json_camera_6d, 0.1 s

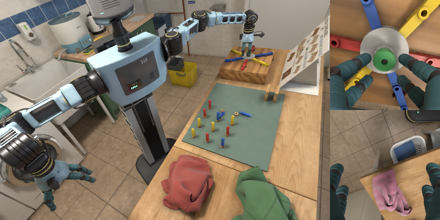R -302 254 584, 19 71 68, 79 -52 32, 112, tips 19 -66 131, 19 66 131, -19 66 131, -19 -66 131. L 540 -384 1205, 19 71 68, -33 70 -64, 37, tips 18 26 131, 19 -27 131, -19 -26 131, -19 26 131. Base. Camera 776, -19 -71 -68
{"right": {"position": [-0.302, 0.254, 0.584], "rotation": [-0.582, -0.474, 0.660, 0.790, -0.521, 0.322], "gripper": 0.112, "thumb": [0.019, -0.066, 0.131], "index": [0.019, 0.066, 0.131], "middle": [-0.019, 0.066, 0.131], "ring": [-0.019, -0.066, 0.131]}, "left": {"position": [0.540, -0.384, 1.205], "rotation": [0.925, 0.099, -0.367, -0.327, 0.698, -0.637], "gripper": 0.037, "thumb": [0.018, 0.026, 0.131], "index": [0.019, -0.027, 0.131], "middle": [-0.019, -0.026, 0.131], "ring": [-0.019, 0.026, 0.131]}, "base": [0.000, 0.000, 0.000]}

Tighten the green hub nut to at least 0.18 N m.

{"right": {"position": [-0.301, 0.253, 0.584], "rotation": [-0.582, -0.474, 0.661, 0.790, -0.521, 0.322], "gripper": 0.112, "thumb": [0.019, -0.066, 0.131], "index": [0.019, 0.066, 0.131], "middle": [-0.019, 0.066, 0.131], "ring": [-0.019, -0.066, 0.131]}, "left": {"position": [0.539, -0.377, 1.197], "rotation": [0.941, -0.329, 0.079, 0.279, 0.623, -0.730], "gripper": 0.036, "thumb": [0.018, 0.026, 0.132], "index": [0.019, -0.027, 0.131], "middle": [-0.019, -0.026, 0.131], "ring": [-0.019, 0.027, 0.131]}, "base": [0.000, 0.000, 0.000]}
